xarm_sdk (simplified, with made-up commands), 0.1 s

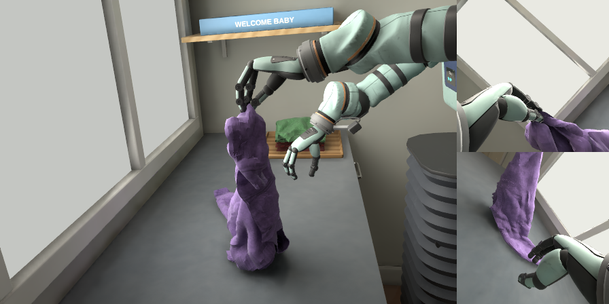R 459 117 902, 4 1 -100, 92 38 4, 32, tips 12 18 105, 18 62 105, 4 61 105. L 539 383 1138, 55 -5 -83, -83 7 -55, 0, tips 12 -33 106, 19 -43 106, 4 -43 107. Base. Camera 432 1054 1290, 21 -92 -32, -98 -19 -9
right.set_servo_cartesian([458.7, 116.9, 902.4, 177.6, 0.3, 112.6])
right.set_gripper_position(333)
right.move_thumb(12.3, 17.5, 104.5)
right.move_index(17.6, 62.0, 105.3)
right.move_middle(3.7, 61.4, 105.1)
left.set_servo_cartesian([538.8, 383.1, 1138.4, -146.5, -0.1, -95.1])
left.set_gripper_position(0)
left.move_thumb(12.1, -33.3, 106.0)
left.move_index(18.8, -43.1, 105.8)
left.move_middle(4.1, -43.0, 106.6)
base.move(0.0, 0.0, 0.0)

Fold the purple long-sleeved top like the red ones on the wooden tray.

right.set_servo_cartesian([471.9, 140.1, 891.5, 177.9, 0.0, 115.6])
right.move_thumb(12.3, 18.1, 104.6)
right.move_middle(3.6, 61.2, 105.1)
left.set_servo_cartesian([538.6, 395.2, 1128.5, -147.2, 0.0, -93.6])
left.move_thumb(16.0, -65.8, 91.3)
left.move_index(15.0, -22.9, 95.7)
left.move_middle(4.2, -31.4, 100.0)
